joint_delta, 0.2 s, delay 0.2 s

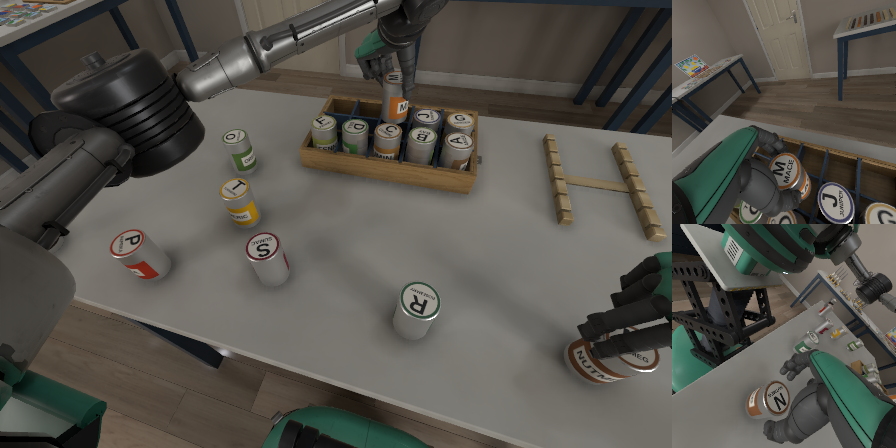R joints 89 91 -81 129 123 -74 -73, 323 -235 913, 2 0 -100, -27 96 0, 67, tips 15 6 124, 24 88 126, 7 87 126, -10 40 66, -21 39 59. L joints 92 20 -74 73 40 -89 98, 693 88 963, 20 -19 -96, -71 -71 -1, 43, tips 15 -14 125, 24 -72 125, 6 -73 126, -10 -42 56, -22 -42 51. Torso joints 204. Base. Head 17 43. Camera 152 24 1244, 57 21 -79, 29 -96 -5

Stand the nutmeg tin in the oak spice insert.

R475496476497474533480488t500506500i500494500m500492500r500500500l501500500 L451499468488472550530485t501484498i499508499m500508498r500500500l501501501 B500500500 E499499
